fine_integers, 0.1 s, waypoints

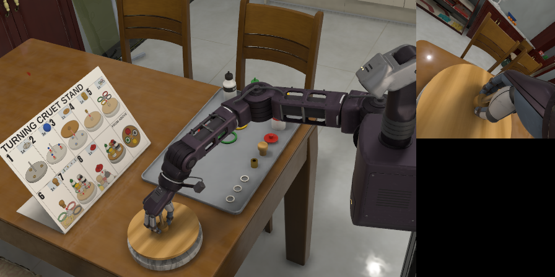R 593 62 851, 0 0 -100, 65 76 0, 21, tips 13 21 104, 20 55 105, 5 55 105, -9 36 47, -18 35 43. Base. Camera 196 894 1901, 22 -73 -65, -97 -21 -9
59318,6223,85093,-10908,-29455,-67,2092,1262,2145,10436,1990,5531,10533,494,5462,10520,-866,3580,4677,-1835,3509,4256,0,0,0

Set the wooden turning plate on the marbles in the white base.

59318,6223,85093,-10905,-29455,-61,599,1314,3163,10222,1885,4958,10383,488,4993,10355,-876,3601,4649,-1777,3415,4340,-5,6,0
